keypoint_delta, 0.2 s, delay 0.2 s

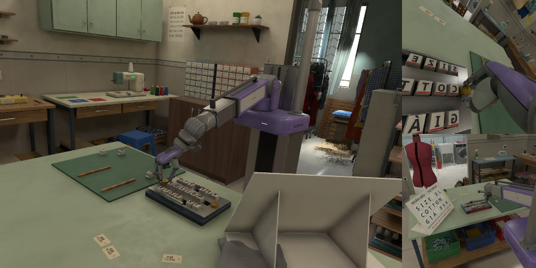R -101 472 988, 0 100 1, -93 0 -37, 20, tips 13 29 121, 24 65 123, 5 63 122, -8 30 71, -16 30 61. Base. Camera 518, 2 27 96, 100 -8 0

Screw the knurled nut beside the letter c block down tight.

R500499501489500531512500465t502493501i499507500m501508501r500501503l500500503 B500500500
